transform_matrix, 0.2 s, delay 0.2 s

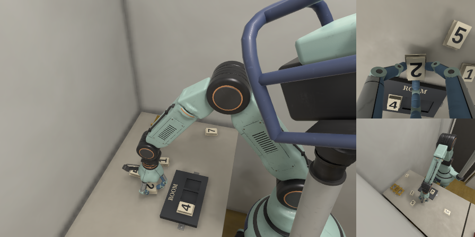R 437 145 58, 7 2 -100, 5 -100 -2, 39, tips 0 -28 147, 24 15 147, -23 14 146. Base. Camera 26 543 920, 42 -61 -67, -83 -56 -2
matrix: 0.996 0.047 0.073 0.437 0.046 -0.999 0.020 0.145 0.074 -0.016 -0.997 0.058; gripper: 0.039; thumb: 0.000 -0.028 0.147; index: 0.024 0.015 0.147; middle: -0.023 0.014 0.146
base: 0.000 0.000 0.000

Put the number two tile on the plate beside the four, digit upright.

matrix: 0.696 0.703 0.145 0.403 0.706 -0.707 0.041 0.128 0.131 0.074 -0.989 0.075; gripper: 0.024; thumb: 0.000 -0.018 0.144; index: 0.014 0.005 0.142; middle: -0.015 0.008 0.143
